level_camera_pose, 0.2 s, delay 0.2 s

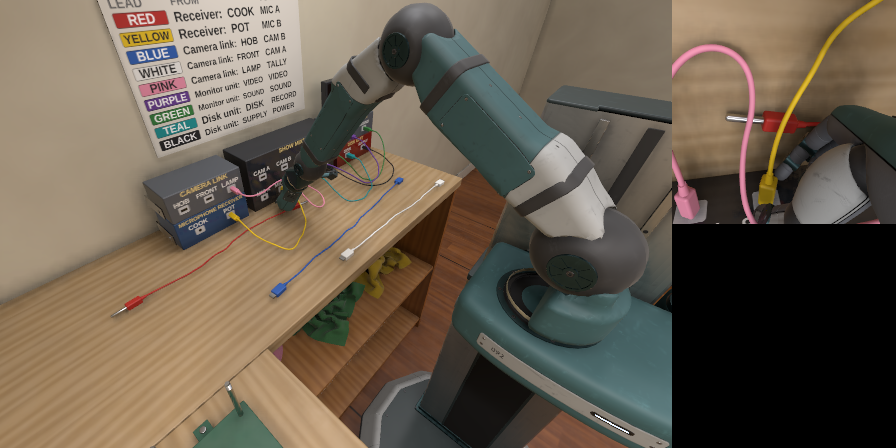R -155 500 800, -32 29 90, -37 84 -40, 17, tips 15 24 124, 15 68 126, 7 44 73. Base. Camera 540, 0 62 79, 100 0 0
R461625450468529590463584460017t500500500i500500500m500500500 B500500500

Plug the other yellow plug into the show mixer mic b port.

R470615431466530589462582458016t500501500i500500499m500500501
